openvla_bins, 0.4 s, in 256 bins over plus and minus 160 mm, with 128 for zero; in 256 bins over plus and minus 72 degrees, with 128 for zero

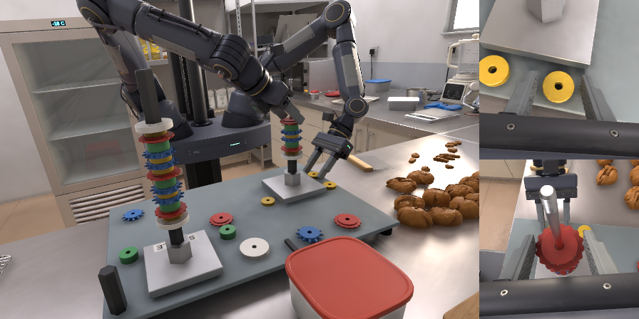R 129 -108 728, 66 47 59, 53 27 -81, 54. L 222 37 858, -56 83 -5, -49 -28 82, 48. Base. Camera 1213, -8 -93 -36

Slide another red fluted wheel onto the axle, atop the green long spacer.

128 128 128 128 128 128 161 128 128 128 128 128 128 56 128 128 128
